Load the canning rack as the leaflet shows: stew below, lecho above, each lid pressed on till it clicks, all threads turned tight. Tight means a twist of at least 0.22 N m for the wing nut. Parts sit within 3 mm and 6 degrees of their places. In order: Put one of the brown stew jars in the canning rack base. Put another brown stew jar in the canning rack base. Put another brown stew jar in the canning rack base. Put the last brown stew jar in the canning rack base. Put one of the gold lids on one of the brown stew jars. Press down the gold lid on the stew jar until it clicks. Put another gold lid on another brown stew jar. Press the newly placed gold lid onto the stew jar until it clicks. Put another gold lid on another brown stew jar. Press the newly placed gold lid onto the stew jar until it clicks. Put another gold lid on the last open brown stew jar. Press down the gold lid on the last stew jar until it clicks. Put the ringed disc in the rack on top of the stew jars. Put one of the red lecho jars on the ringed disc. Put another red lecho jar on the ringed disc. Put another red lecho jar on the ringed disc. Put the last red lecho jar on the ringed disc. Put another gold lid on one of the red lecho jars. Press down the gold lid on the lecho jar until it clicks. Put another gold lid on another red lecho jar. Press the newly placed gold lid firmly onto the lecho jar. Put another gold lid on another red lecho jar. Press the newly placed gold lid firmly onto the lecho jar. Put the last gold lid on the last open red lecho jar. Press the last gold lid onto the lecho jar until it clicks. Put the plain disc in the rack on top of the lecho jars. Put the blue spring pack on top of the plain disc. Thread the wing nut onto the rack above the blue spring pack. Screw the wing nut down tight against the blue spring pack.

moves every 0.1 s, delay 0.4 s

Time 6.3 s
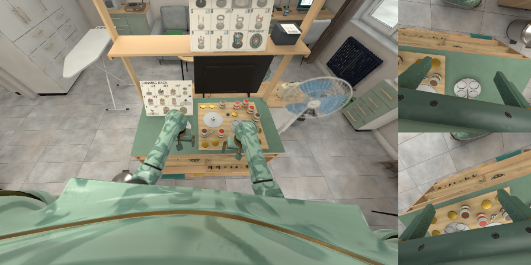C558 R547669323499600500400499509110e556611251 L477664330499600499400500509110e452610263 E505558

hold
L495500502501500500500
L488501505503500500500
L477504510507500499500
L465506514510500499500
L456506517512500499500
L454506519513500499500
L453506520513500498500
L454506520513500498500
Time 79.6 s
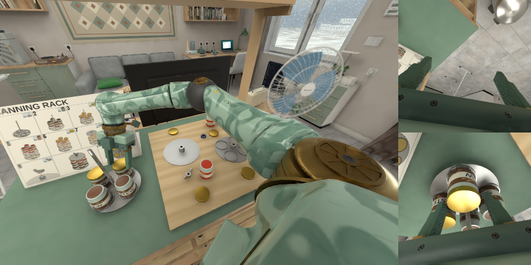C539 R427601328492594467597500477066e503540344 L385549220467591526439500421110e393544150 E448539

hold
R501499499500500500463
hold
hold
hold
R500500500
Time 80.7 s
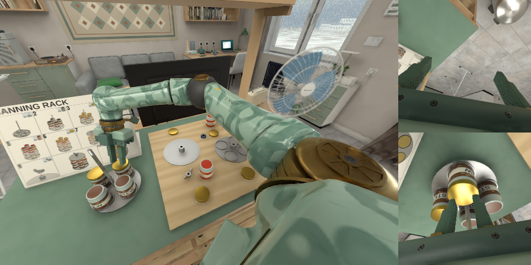C539 R427599328492594467597500477029e503539344 L385549220467591526439500421110e393544150 E448539

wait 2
R501507499
R501509499
R501511499
R501513500
R500513499
hold
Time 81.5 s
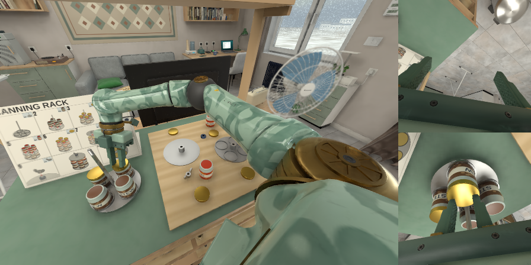C539 R426600327492594467597501477029e503540344 L384549220467591526439500421110e393544151 E448539

hold
R501504500
R502495500
R507486500
R516480500500500501540
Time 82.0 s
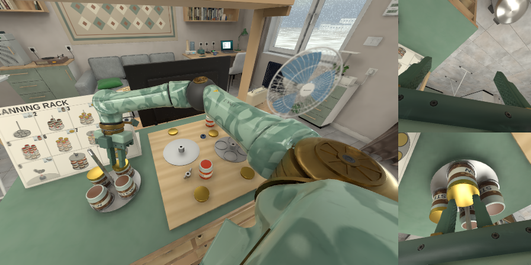C539 R426600327492594467597500477029e502540344 L384549220467591526439500421110e392544151 E448539

R532486497500500501540e531486513
R545495493500500500529e543491516
R553500491500499499500e547496515
R554502490499496499500
R554503488499495500500
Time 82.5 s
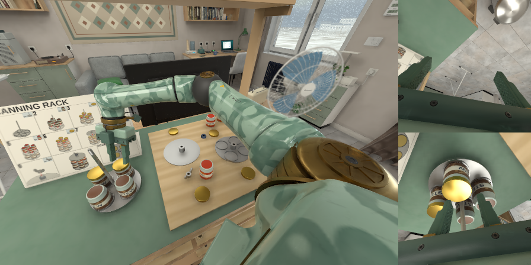C539 R433595327491594467597501477069e510536347 L385549220467591526439500421110e393544150 E448539

R554504487499494499500
R554504487500493499500
R554504487500492499500
R555504487499492499500
R554504488499493499500
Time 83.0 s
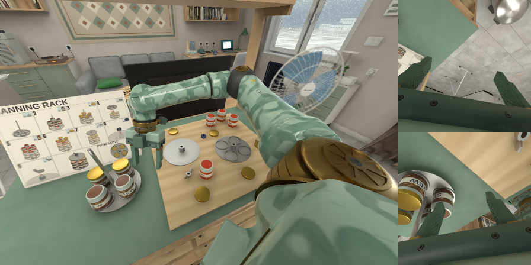C539 R462596321493594467598501483072e536536353 L385549220467591526438500421110e393544150 E448539

R554505488499493499500
R552505489500492499500
R542503491500493499500
R528501494500495499500
R514501497
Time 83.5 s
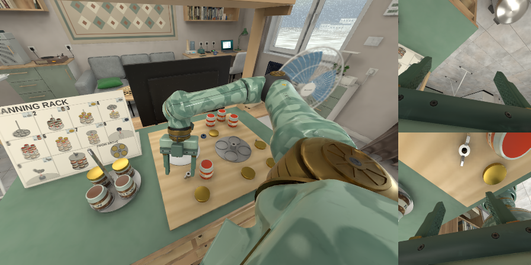C539 R490598315497594466600501496072e562539350 L385549220467591526438500421110e393544150 E448539

hold
hold
hold
R501507499
R500516498
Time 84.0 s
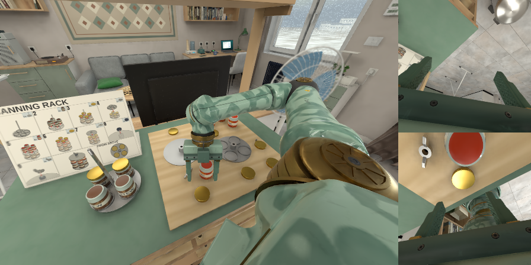C539 R503599312500594466600501503072e574541346 L385549220467591526438500421110e393544150 E448539

R500524496
R500528495
R501528495500500500500e493503503
R501524496
R500520497
R501517497
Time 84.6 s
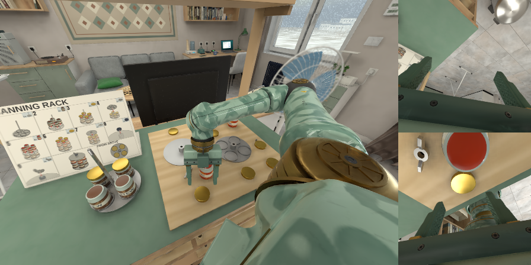C539 R503607311501594466600500503072e572544347 L385549220467591526439500421110e393544150 E448539

R501509498
hold
hold
R500499500500500500470
hold
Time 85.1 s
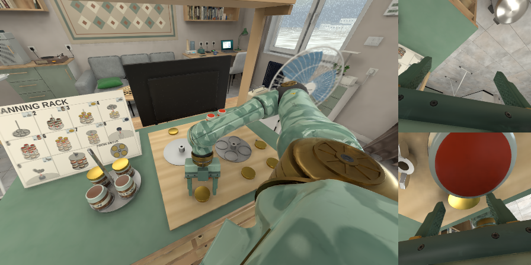C539 R503618309501594466600500503072e569545348 L385549220467591526439500421110e393544150 E448539

R500500500
hold
hold
hold
R500492500
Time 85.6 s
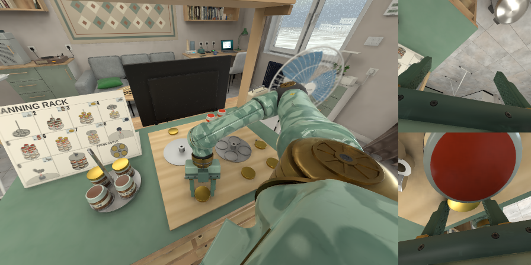C539 R503618309501594466600500503055e569545348 L385549220467591526439500421110e393544150 E448539

R498483500500501500500
R489478499500509500500
R479477499500519500500
R471479500500525500500
R468482500500529500500
R466484500500530500500
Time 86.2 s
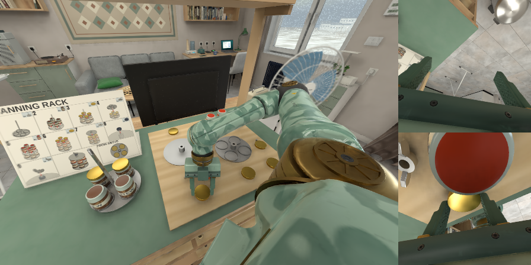C539 R502614309500594466600500501055e569543348 L385549220467591526439500421110e393544150 E448539

R465485501500530501500
R464486501500530501500
R462487501500530501500
R458487500500530501500e464486505
R455488500500530501500e460484504
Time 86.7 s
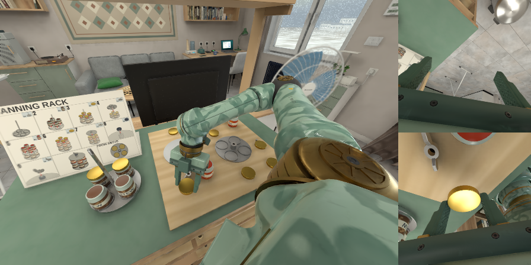C539 R486604309485594470588499453055e560540351 L385549220467591526439500421110e393544150 E448539

R454489501500530501500e456484501
R454491502500530501500
R456493503500530500500
R460494504500530500500
R464494504500529501500
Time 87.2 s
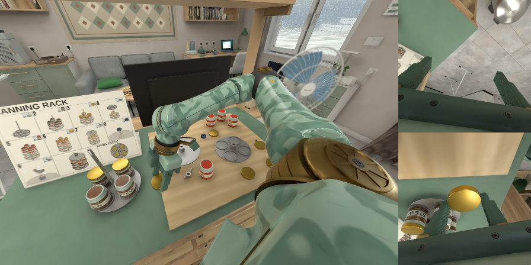C539 R463598310471594483549500413055e540534353 L384549220467591526439500421110e393544150 E448539

R467495505501528501500
R476497504501522500500
R484498503500515500500
R493498502500508501500
R499499501
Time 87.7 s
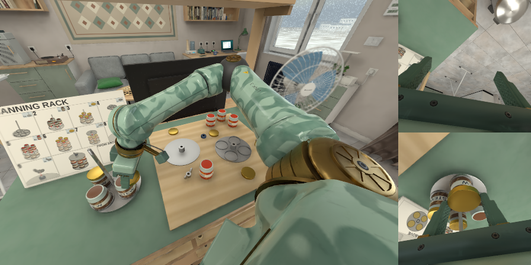C539 R441594311466594501496499400055e518526348 L385549220467591526439500421110e393544150 E448539

hold
hold
R501507500
R501513501
R501516501
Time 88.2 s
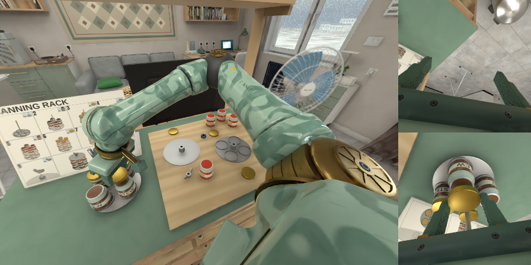C539 R435593312466594508477500403055e513524346 L385549220467591526439500421110e393544150 E448539

R501515500
R501513499
R501511499500500500510
R500507500
R500502500
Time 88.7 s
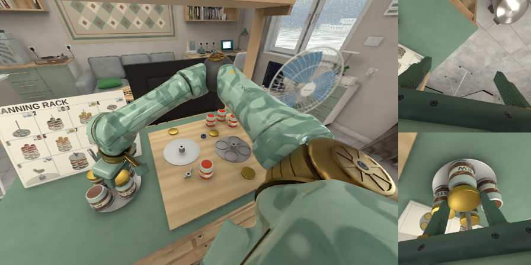C539 R435599313467594508477500403055e512528347 L385549220467591526439500421110e393544150 E448539

hold
hold
R501495500
R500490500
R500488500
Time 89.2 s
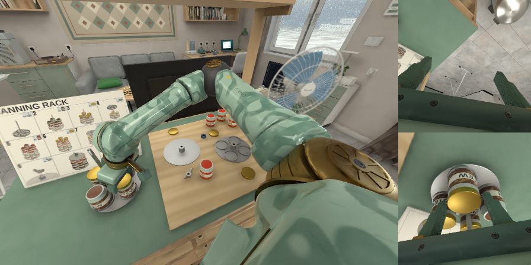C539 R435603313467594508477500403065e512530347 L385549220467591526439500421110e393544150 E448539

R500489500
hold
R501498500
hold
R500499500500500500464
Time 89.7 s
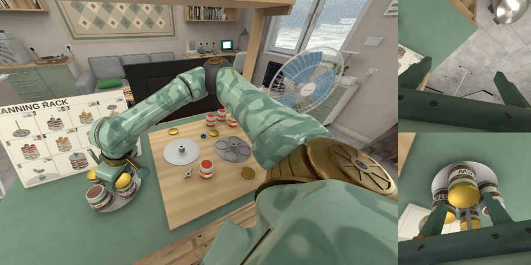C539 R435599313467594508477500403065e512528347 L385549220467591526439500421110e393544150 E448539

hold
hold
hold
R500501500
R497504500
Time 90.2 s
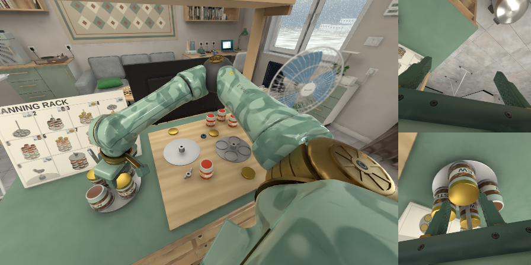C539 R435598313467594508477500403029e512528347 L385549220467591526439500421110e393544150 E448539

R496506501
R498506501
R500505500
hold
hold
R501507499
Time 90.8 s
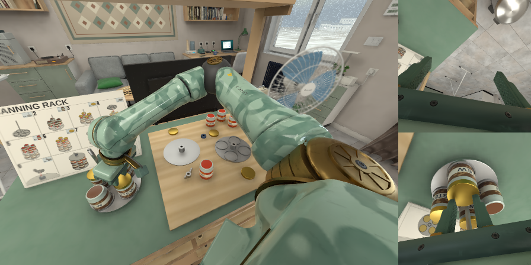C539 R434600313467594508477500403029e512529347 L385549220467591526439500421110e393544150 E448539

R501509499
R501511500
R501513500
hold
R501513500
hold
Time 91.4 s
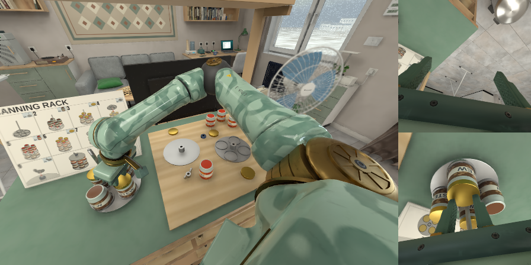C539 R434600313466594508477500403029e511529347 L385549220467591526439500421110e393544151 E448539

hold
R501503500
R502494501
R504486505500502499500
R508482513500504499540
R511489529499508498540e517492504
R513499544499512497535e523498507
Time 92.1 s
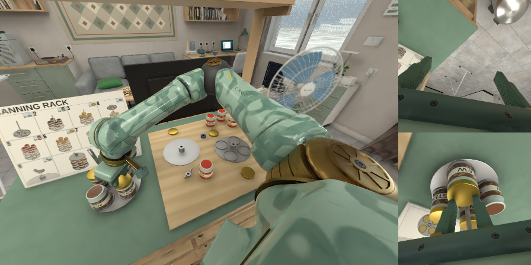C539 R434600313466594508477500403029e512529347 L385549220467591526438500421110e393544150 E448539

R515504551499514497500e523502507
R517505552499515497500
R518504551499515497500
R519503552499516497500
R520503552499516498500
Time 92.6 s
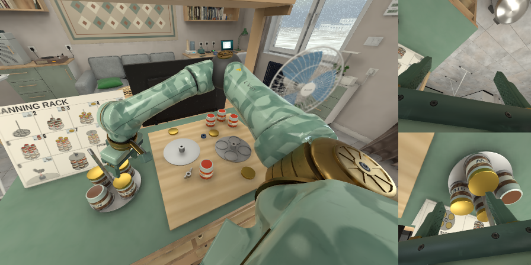C539 R439595328471595511464500407072e522526349 L385549220467591526438500421110e393544150 E448539

R520502552499516498500
R520502551499517498500
R519502550499518498500
R519502551499519498500
R519502551498521498500e496501500
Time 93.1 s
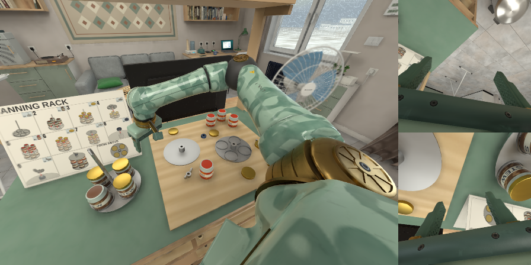C539 R449597356479597515439499421072e532529352 L385549220467591526438500421110e393544150 E448539

R518503551498524498500
R516502548498524498500
R512502538498519498500
R507501526499513499500
R503500512
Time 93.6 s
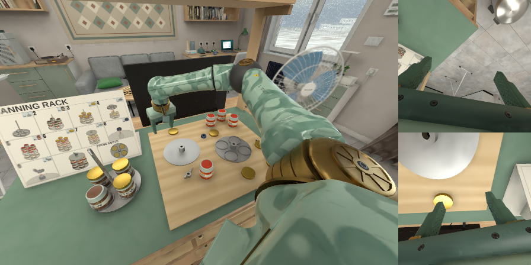C539 R459599384489598517415499448072e532531352 L385549220467591526439500421110e393544150 E448539

R500499503
R500499500501500500500
hold
R500501500
R500507500
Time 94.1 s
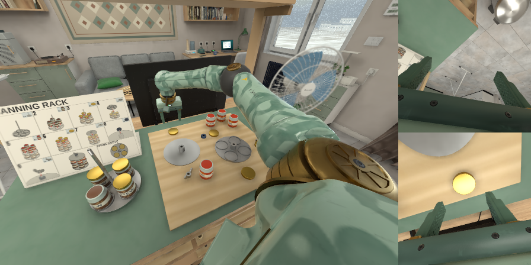C539 R464600399495599516404500471072e527533352 L385549220467591526439500421110e393544150 E448539

R499515500
R499523501
R500527501
R501527502
R500524502
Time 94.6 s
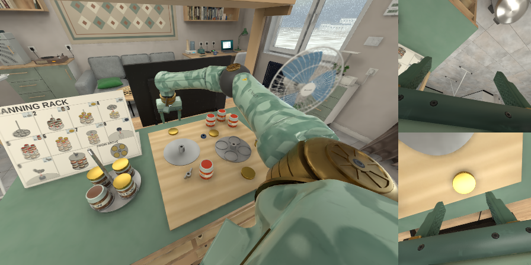C539 R463602399495599517404500471072e526535352 L385549220467591526439500421110e393544150 E448539

R500520501
R500516500
R500509501
hold
hold
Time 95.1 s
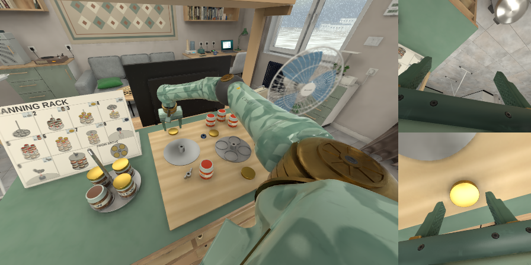C539 R463616400495599516404500471072e523542351 L385549220467591526439500421110e393544150 E448539

R501500499500500500470
hold
R501499500
hold
hold
